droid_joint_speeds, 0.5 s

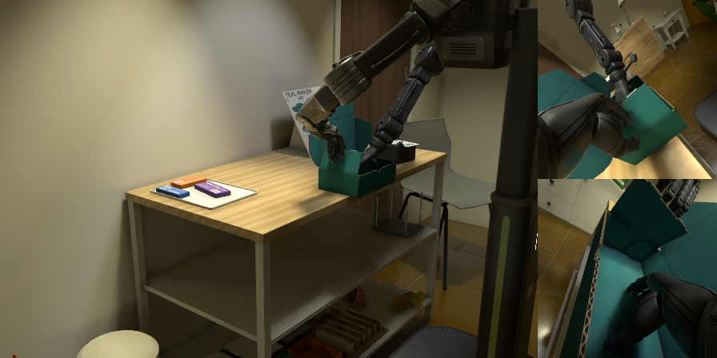R joints 59 21 -125 79 -2 -16 78, 405 -20 813, 1 1 -100, 52 86 1, 79, tips 13 -6 104, 18 84 105, 3 87 104, -11 84 102, -23 83 88. L joints 35 49 -68 88 -76 48 102, 414 151 923, 0 -15 -99, 1 99 -15, 22, tips 13 -24 103, 17 -57 104, 4 -60 104, -11 -67 103, -23 -69 92. Torso joints 917. Base. Camera -521 1587 1339, 62 -73 -27, -77 -64 -1

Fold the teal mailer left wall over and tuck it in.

[0.00, 0.00, 0.00, 0.00, 0.00, 0.00, 0.00, 0.17, -0.003, 0.017, 0.003, 0.000, -0.008, 0.002, 0.002, -0.023, 0.002, 0.000, 0.000, 0.000, 0.000, 0.000, 0.000, -0.13, -0.19, 0.12, -0.31, 0.26, 0.07, -0.41, 0.45, -0.004, 0.057, 0.014, 0.002, -0.036, 0.006, -0.002, -0.028, 0.005, 0.000, 0.000, 0.000, 0.000, 0.000, 0.000, 0.000, 0.000, 0.000, 0.000]
